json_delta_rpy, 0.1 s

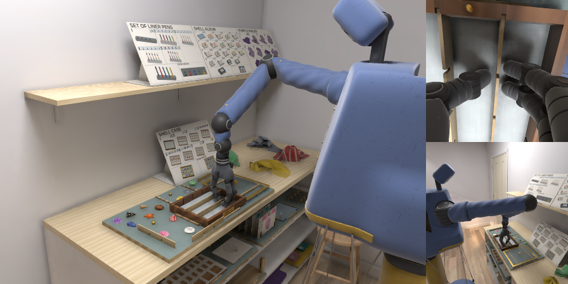R 616 -129 49, -2 -2 -100, -100 9 2, 14, tips 0 -19 176, 15 18 178, -15 18 178. Base. Camera -80 1105 772, 50 -81 -30, -85 -53 3

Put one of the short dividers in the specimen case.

{"arm": {"position": {"x": 0.1, "y": -0.8, "z": 3.6}, "grip": 0.10}}
